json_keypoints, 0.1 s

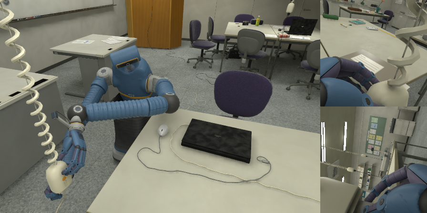R 1142 174 808, 23 79 57, 97 -20 -12, 12, tips 15 23 145, 18 63 143, 7 38 66, -9 36 58. L 1130 179 915, 79 -22 -58, -27 -96 -1, 52, tips 16 -14 147, 24 -81 142, 6 -81 142, -11 -77 137. Camera 1554 717 1525, -82 -27 -51, -32 95 1
{"right": {"points": [1114.8, 79.4, 739.8, 1126.8, 177.1, 810.3, 1158.2, 170.6, 806.6], "thumb": [15.2, 23.0, 145.0], "index": [17.6, 63.0, 142.7], "middle": [6.5, 37.5, 65.8], "ring": [-8.6, 35.6, 58.0]}, "left": {"points": [1035.2, 204.6, 984.3, 1119.8, 144.0, 914.5, 1139.3, 213.6, 915.1], "thumb": [16.1, -13.7, 146.8], "index": [23.6, -80.7, 142.2], "middle": [6.1, -81.3, 142.5], "ring": [-11.2, -76.7, 137.0]}}

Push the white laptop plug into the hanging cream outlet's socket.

{"right": {"points": [1115.0, 79.5, 739.2, 1132.8, 176.0, 808.9, 1152.2, 172.0, 806.6], "thumb": [16.8, 54.6, 141.8], "index": [19.1, 30.7, 127.3], "middle": [6.5, 37.4, 66.6]}, "left": {"points": [1035.2, 206.5, 985.2, 1121.2, 151.3, 916.0, 1137.3, 206.2, 915.8], "thumb": [17.7, -40.2, 145.9], "index": [21.5, -59.9, 138.2], "middle": [6.2, -68.4, 139.5], "ring": [-10.5, -71.6, 136.3]}}
